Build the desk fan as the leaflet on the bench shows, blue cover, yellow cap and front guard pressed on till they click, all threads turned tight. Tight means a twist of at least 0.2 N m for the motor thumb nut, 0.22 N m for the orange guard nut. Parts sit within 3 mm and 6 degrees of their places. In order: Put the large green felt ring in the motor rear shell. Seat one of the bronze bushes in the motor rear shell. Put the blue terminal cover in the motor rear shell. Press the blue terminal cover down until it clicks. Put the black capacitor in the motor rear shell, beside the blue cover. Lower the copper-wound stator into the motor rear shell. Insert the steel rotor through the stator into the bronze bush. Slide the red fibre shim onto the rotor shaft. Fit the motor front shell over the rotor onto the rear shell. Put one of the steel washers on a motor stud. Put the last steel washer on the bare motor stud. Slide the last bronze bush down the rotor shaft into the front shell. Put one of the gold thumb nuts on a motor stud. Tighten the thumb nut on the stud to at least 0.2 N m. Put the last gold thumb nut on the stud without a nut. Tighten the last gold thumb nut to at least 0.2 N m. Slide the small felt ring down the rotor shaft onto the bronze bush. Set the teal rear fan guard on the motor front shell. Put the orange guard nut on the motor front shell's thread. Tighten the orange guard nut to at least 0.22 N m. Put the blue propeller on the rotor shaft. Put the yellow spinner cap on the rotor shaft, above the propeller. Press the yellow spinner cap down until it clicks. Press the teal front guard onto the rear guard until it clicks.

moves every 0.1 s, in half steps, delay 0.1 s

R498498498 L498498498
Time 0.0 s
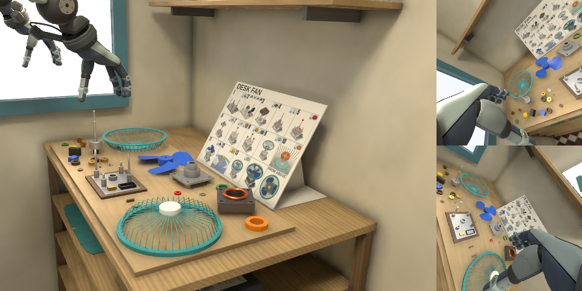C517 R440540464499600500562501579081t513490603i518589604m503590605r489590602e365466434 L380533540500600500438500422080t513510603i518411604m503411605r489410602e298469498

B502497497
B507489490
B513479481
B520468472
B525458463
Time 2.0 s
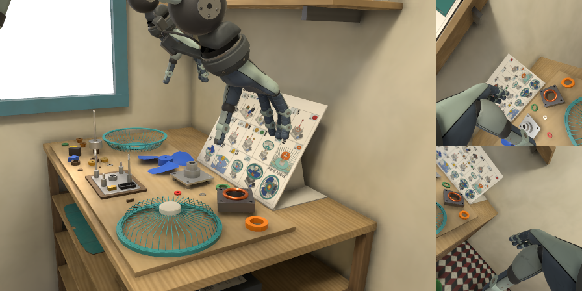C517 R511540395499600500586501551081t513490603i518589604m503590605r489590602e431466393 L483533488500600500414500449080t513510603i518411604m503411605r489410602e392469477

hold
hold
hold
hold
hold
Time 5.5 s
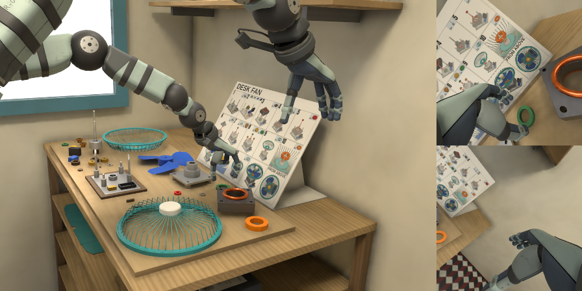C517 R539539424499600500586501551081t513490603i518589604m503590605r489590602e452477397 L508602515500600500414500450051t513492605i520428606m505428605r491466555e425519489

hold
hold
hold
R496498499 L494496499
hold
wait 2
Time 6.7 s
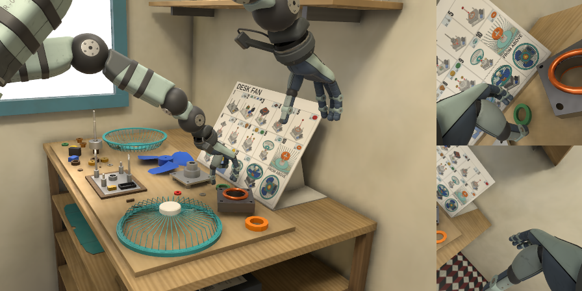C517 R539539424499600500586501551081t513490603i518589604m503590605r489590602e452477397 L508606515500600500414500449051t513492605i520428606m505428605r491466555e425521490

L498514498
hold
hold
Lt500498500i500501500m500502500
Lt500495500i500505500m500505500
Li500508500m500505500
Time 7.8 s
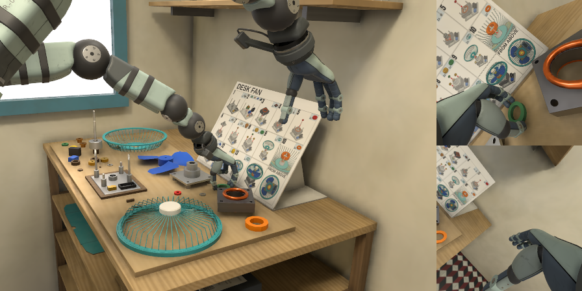C517 R539539424499600500586501551081t513490603i518589604m503590605r489590602e451477397 L508609514500600500414500449036t513486605i520437606m505437605r491466555e426524489

Lr500500498
L496488501m500502500
L496476499m500502500r500500498
L498464498r500500498
L498460498i500502500
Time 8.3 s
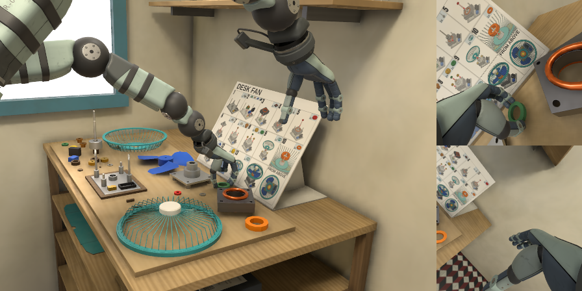C517 R539539424499600500586501551081t513490603i518589604m503590605r489590602e451477397 L508607515500600500414500449034t513484604i520438605m505438605r491466553e426522490

L498472500t500497500
hold
R498498500
hold
L494494499
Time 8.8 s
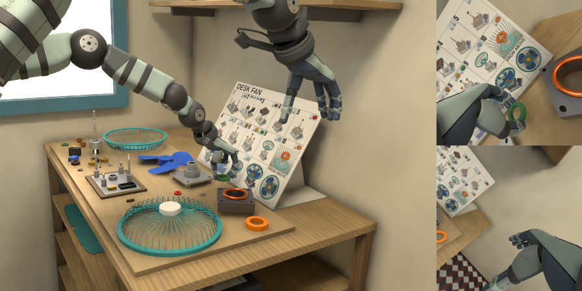C517 R539539424499600500586501551081t513490603i518589604m503590605r489590602e451477397 L508602515500600500414500449033t513484604i520439605m505438605r491466551e425518490

L484478503502500500500
L470460512502500498500
L444450526503500495500
L420450537503500495500e439432553
L404454540503500495500e426434556
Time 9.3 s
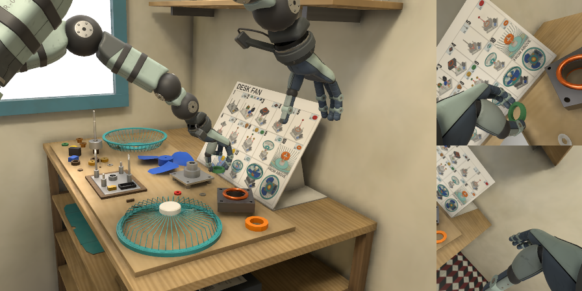C517 R539539424499600500586501551081t513490603i518589604m503590605r489590602e451477397 L502595517502600502414502449033t513484604i520439605m505438605r491466551e420509493

L396460533501500496500
L392466522501500496500
L392470509504502497500t500496500i500502500m500502500
L389474498504500497500
L388476490503500495500m500503500
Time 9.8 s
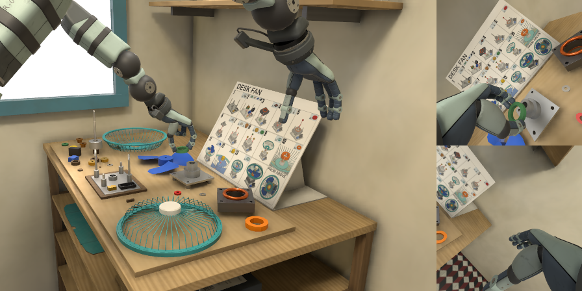C517 R539538424499600500586501551081t513490603i518589604m503590605r489590602e451477397 L475585525506600504414508450032t513484604i520439605m505438605r491466551e398492506

L387478488
L387478486502500498500t500497500
L389482486503500495500t500498499m500501499
L391490485503500495500r500500501
L401520485503500495500i500501500
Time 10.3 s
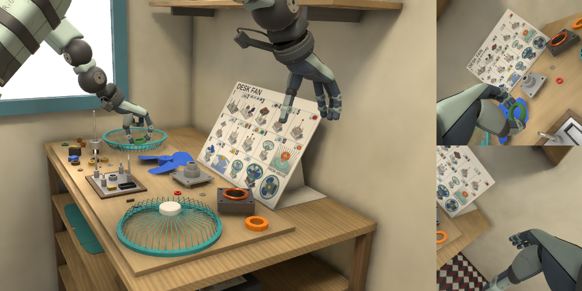C517 R539538424499600500586501551081t513490603i518589604m503590605r489590602e452477397 L446579523511599507414513450031t513484605i520440605m505439605r491466551e371483510

L420554487t500498500m500501500e434552546
L452582493502502498500t500497500r500500501e469582559
L481594498504502497500t500496500i500502500m500502500e498596560
L494584499504500497500r500500499e511586545
L498560498t500497500r500500499
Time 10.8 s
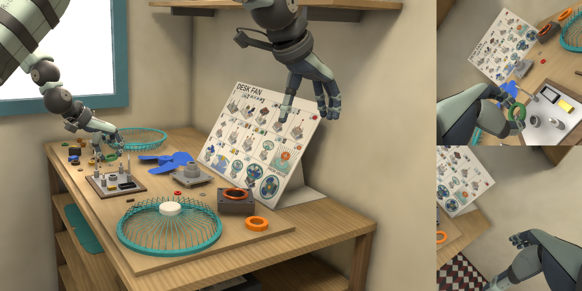C517 R539538424499600500586501551081t513490603i518589604m503590605r489590602e452477397 L429594520514598510415517451031t513484604i520440605m505439605r491466553e357498522

L497530496t500498500i499501500
Lm500501500r500500501
hold
Lt500498500
hold
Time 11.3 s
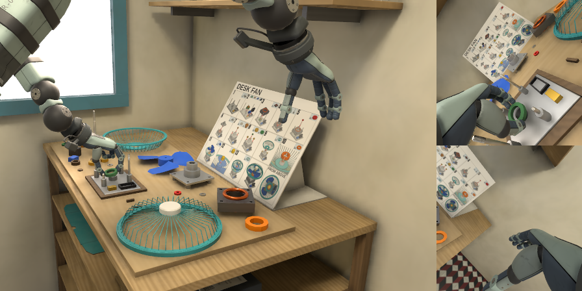C517 R539538424499600500586501551081t513490603i518589604m503590605r489590602e452477397 L429603520515598510415518451032t513484605i519440606m505439605r491466553e358506525

Lr500500501
L500498498
L501498496
Li501500500
hold
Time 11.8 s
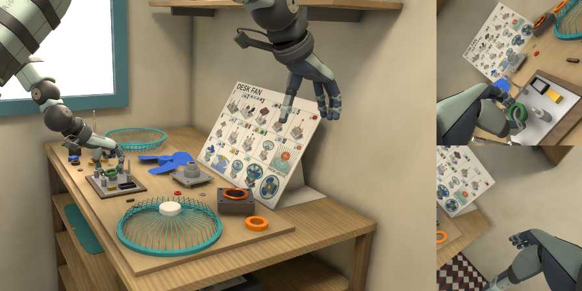C517 R539538424499600500586501551081t513490603i518589604m503590605r489590602e452477397 L429603520515598510415518451032t513484605i519440606m505439605r491466554e358506525

hold
L498502500499500494500t500499500
L496502501496498491500
L496504501496498493500
L498504500
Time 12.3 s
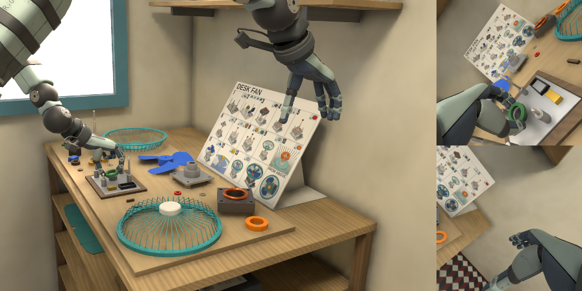C517 R539539424499600500586501551081t513490603i518589604m503590605r489590602e452477397 L429603521518598509416520450032t513484605i520440606m505439605r491466554e355509526

L502504500
hold
L502500500
L502498502498500502500
L504498501494502509500
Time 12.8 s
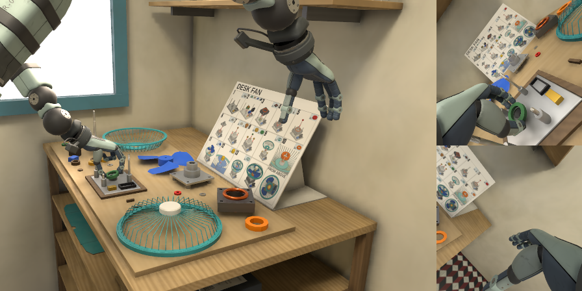C517 R539539424499600500586501551081t513490603i518589604m503590605r489590602e452477397 L430604521520598508416521450032t513484605i520440606m505439605r491466554e355510527

L504500501491502516500
L504502501491500516500
L502502500493500516500
L500500500494500511500
L500500500
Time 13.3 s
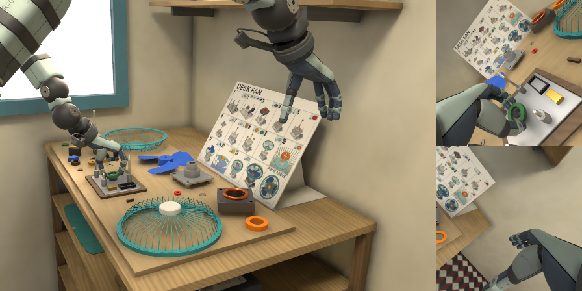C517 R539539424499600500586501551081t513490603i518589604m503590605r489590602e452477397 L430605521508600501414507450033t513485605i520440606m505440605r491466554e363503524

L498500498498500502500
hold
hold
hold
hold
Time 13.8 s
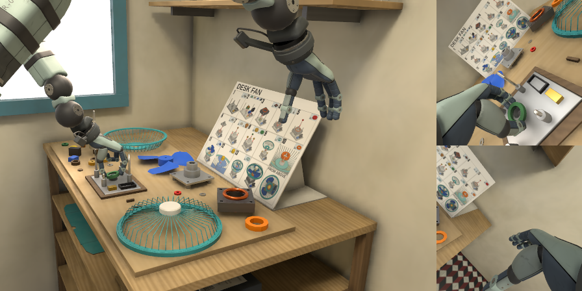C517 R539538424499600500586501551081t513490603i518589604m503590605r489590602e452477397 L430605521505600500414504450032t513485605i520440606m505440605r491466554e365501523

hold
hold
L499500496
hold
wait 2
L498494498
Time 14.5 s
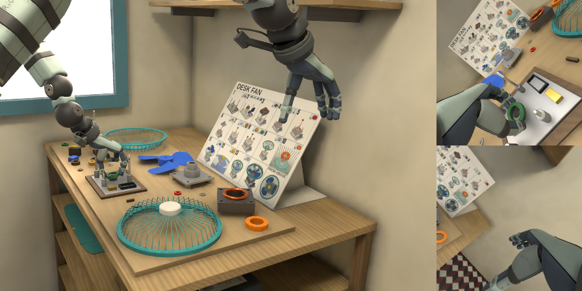C517 R539538424499600500586501551081t513490603i518589604m503590605r489590602e452477397 L430605521505600500414504450032t513485605i520440606m505440605r491466554e365501523

L498488498502500500500
L497490495509500496500
L494496491517500493500
L495502493
L498504498
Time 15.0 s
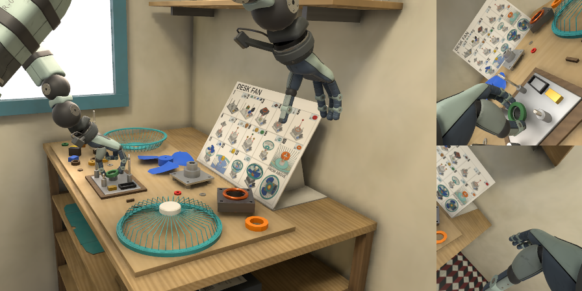C517 R539538424499600500586501551081t513490603i518589604m503590605r489590602e452477397 L430604521507600506414509450033t513485605i520440606m505440605r491466554e364501523

L500504500502500500500
L502500500
L504498499500500500500
L504498499497500505500
L504500499494500509500
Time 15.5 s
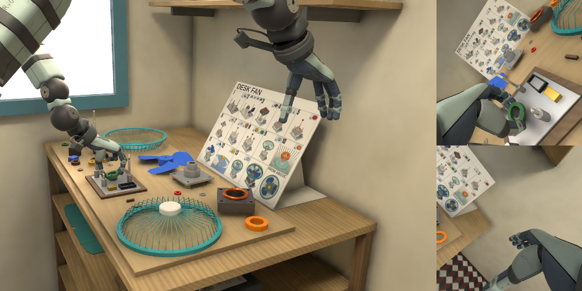C517 R539538424499600500586501551081t513490603i518589604m503590605r489590602e452477397 L430605521508599508414511450033t513485605i520440606m505440605r491466554e365502524

L504500501491498514500
L502502502491498516500
L502502502493500516500
L500502498494500511500
L500502498
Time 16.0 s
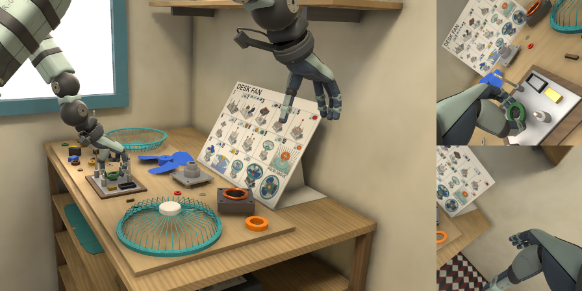C517 R539538424499600500586501551081t513490603i518589604m503590605r489590602e452477397 L431605521496600501414497449033t513485605i520440606m505440605r491466554e372498521

L498500498498500502500
L498500498
hold
hold
L500492498
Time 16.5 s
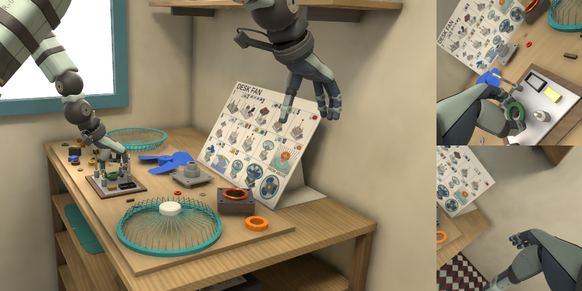C517 R539538424499600500586501551081t513490603i518589604m503590605r489590602e452477397 L431606521493600499414493449033t513485605i520440606m505439605r491466554e374497520

L500486498502500500500
L497488496506502499500
L496492493510502498500
L496496493508502500500
L497498495506500501500
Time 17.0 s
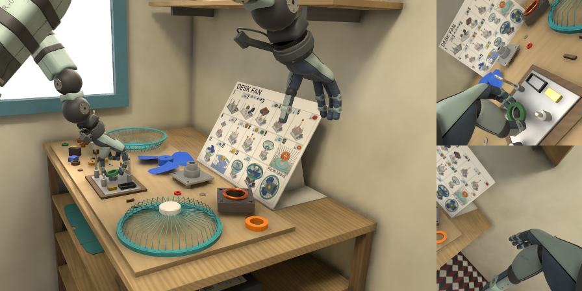C517 R539538424499600500586501551081t513490603i518589604m503590605r489590602e452477397 L430604521494600503414496450033t513485605i520440606m505439605r491466554e374496519

L497498496504500499500
hold
hold
hold
L500500500501502506500
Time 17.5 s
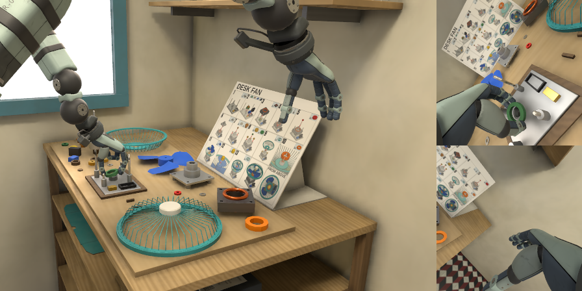C517 R539538424499600500586501551081t513490603i518589604m503590605r489590602e452477397 L430604520494600505413497450033t513485605i520440606m505439605r491466554e375495519

L502502500504502509500
L502504498504502507500
L499504496
L498504498
L500502500
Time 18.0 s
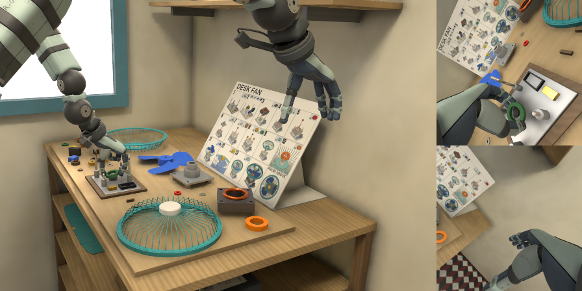C517 R539539424499600500586501551081t513490603i518589604m503590605r489590602e452477397 L430605520489599507413494451033t513485605i520440606m505439605r491466554e379495517

L502500502498500502500
L504498501497500505500e504504501
L504500501496498509500
L504500499493498514500
L502502500491498516500
